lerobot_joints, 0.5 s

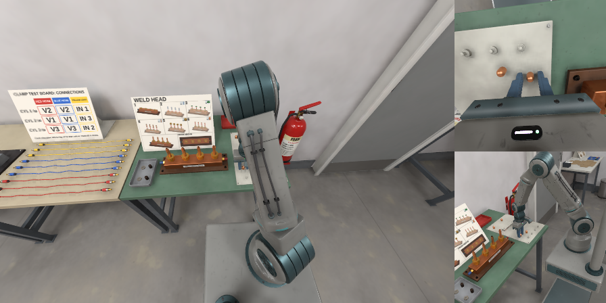R joints -31 31 -29 127 30 29 -23, 453 42 16, 0 0 -100, -2 100 0, 30. Torso joints 497. Base. Head -2 50. Camera 1 147 678, 65 -3 -76, -4 -100 0
{"j1.pos": -30.7, "j2.pos": 30.9, "j3.pos": -28.7, "j4.pos": 126.9, "j5.pos": 30.3, "j6.pos": 28.8, "j7.pos": -23.0, "grip.pos": 27, "t1.pos": 496.6, "forward.pos": 0.0, "left.pos": 0.0, "turn_left.pos": 0.0, "pan.pos": -2.4, "tilt.pos": 49.6}

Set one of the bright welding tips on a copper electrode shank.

{"j1.pos": -30.7, "j2.pos": 30.9, "j3.pos": -28.7, "j4.pos": 126.9, "j5.pos": 30.4, "j6.pos": 28.8, "j7.pos": -23.0, "grip.pos": 0, "t1.pos": 496.6, "forward.pos": 0.0, "left.pos": 0.0, "turn_left.pos": 0.0, "pan.pos": -2.3, "tilt.pos": 49.6}
